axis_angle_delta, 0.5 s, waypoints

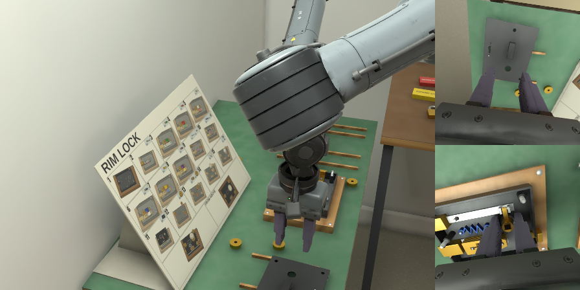R 292 -65 42, 0 -1 -100, -3 -100 1, 24. L 257 265 132, 0 0 -100, 100 -7 0, 40. Base. Camera 124 1078 826, 27 -81 -52, -95 -31 -2

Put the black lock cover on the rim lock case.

right position: 0.0 -0.1 3.5; rotation: -0.35 -0.81 -0.46 0.2; gripper: 2.2
left position: 0.5 0.6 -2.6; gripper: 3.4
base: 0.0 0.0 0.0
